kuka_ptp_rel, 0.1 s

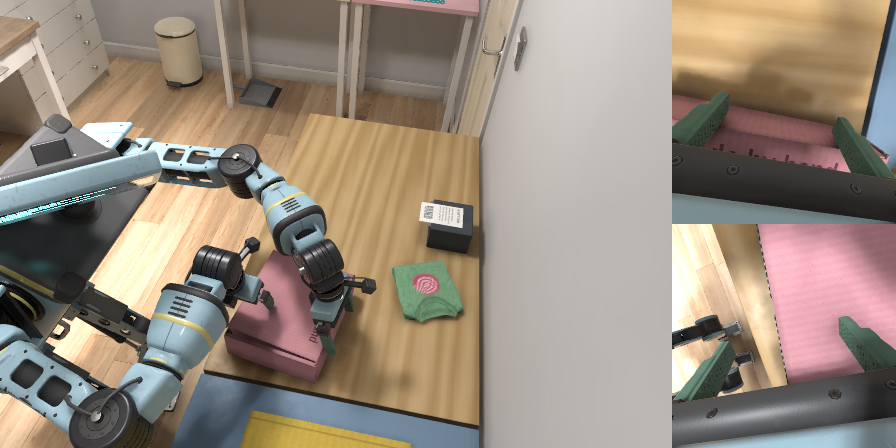R joints 129 24 -82 108 -84 76 1, 471 16 884, 4 38 -93, 99 -13 0, 110. L joints 136 1 -104 51 -81 75 41, 689 7 847, 23 -5 -97, -15 -99 1, 110. Torso joints 268. Base. Camera 769 -618 1813, -11 69 -71, 98 20 4

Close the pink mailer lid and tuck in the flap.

R: PTP_REL {A1 -0.35, A2 0.15, A3 -0.06, A4 0.13, A5 -0.15, A6 -0.33, A7 -0.09}
